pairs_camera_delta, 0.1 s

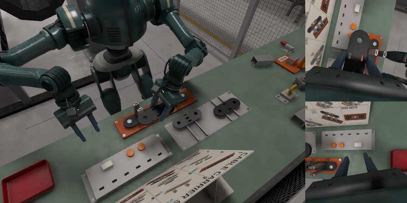R -213 106 639, 28 80 53, -73 53 -43, 43. L 17 41 726, -35 74 57, -52 -66 54, 58. Base. Camera 746, -1 -64 -77

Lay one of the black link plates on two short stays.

R: position x=+0 y=+0 z=+0 | L: position x=-28 y=+1 z=+1 rotation rx=-0.1 ry=+0.1 rz=+0.2 grip=-12 | base forward=+0 left=+0 turn_left=+0.0
